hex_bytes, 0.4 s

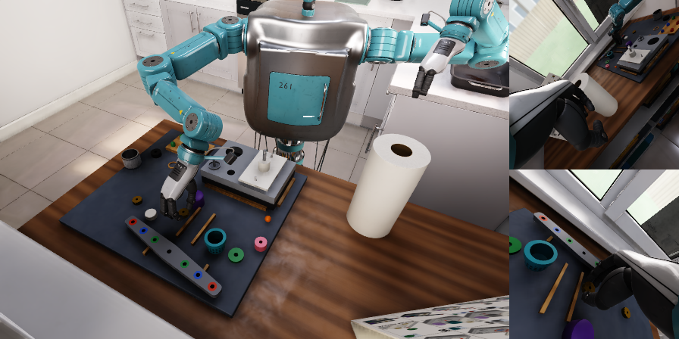R -164 582 467, 0 100 0, -65 0 -76, 19, tips 15 29 124, 23 64 125, 7 63 125. L 426 370 683, 0 100 0, 62 0 79, 12, tips 17 -27 106, 18 -66 108, 7 -43 74. Base. Camera 650, 2 68 73, 100 -2 0

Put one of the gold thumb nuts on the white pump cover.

8944EE6857F57FA4AAF6480B8267F98087F07FE7FB7EB7F3800800800800800800DDD800800800800800800800800800800800800
